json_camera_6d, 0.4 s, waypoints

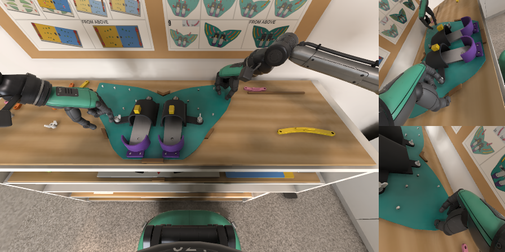R 127 -118 516, 0 57 82, -70 -59 41, 9, tips 15 30 125, 15 65 125, 6 44 74, -10 41 66, -21 39 60. L -270 -10 424, 0 57 82, -87 41 -28, 21, tips 15 -23 125, 15 -75 126, 7 -43 74, -10 -40 66, -21 -39 60. Base. Head 0 43. Camera 386, 0 -57 -82
{"right": {"position": [0.127, -0.118, 0.516], "rotation": [-0.716, 0.573, -0.399, -0.698, -0.589, 0.408], "gripper": 0.009, "thumb": [0.015, 0.030, 0.125], "index": [0.015, 0.065, 0.125], "middle": [0.006, 0.044, 0.074], "ring": [-0.010, 0.041, 0.066], "little": [-0.021, 0.039, 0.060]}, "left": {"position": [-0.270, -0.010, 0.424], "rotation": [0.493, 0.713, -0.499, -0.870, 0.406, -0.279], "gripper": 0.021, "thumb": [0.015, -0.023, 0.125], "index": [0.015, -0.075, 0.126], "middle": [0.007, -0.043, 0.074], "ring": [-0.010, -0.040, 0.066], "little": [-0.021, -0.039, 0.060]}, "base": [0.000, 0.000, 0.000], "head": [0.000, 0.748]}

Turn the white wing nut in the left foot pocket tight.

{"right": {"position": [0.127, -0.113, 0.522], "rotation": [-0.716, 0.571, -0.401, -0.698, -0.585, 0.414], "gripper": 0.016, "thumb": [0.015, 0.029, 0.124], "index": [0.015, 0.067, 0.125], "middle": [0.006, 0.044, 0.074], "ring": [-0.010, 0.041, 0.066], "little": [-0.021, 0.039, 0.059]}, "left": {"position": [-0.266, -0.030, 0.439], "rotation": [0.495, 0.712, -0.498, -0.869, 0.407, -0.282], "gripper": 0.017, "thumb": [0.016, -0.023, 0.124], "index": [0.015, -0.067, 0.125], "middle": [0.007, -0.043, 0.074], "ring": [-0.010, -0.040, 0.066], "little": [-0.021, -0.039, 0.059]}, "base": [0.000, 0.000, 0.001], "head": [0.000, 0.746]}
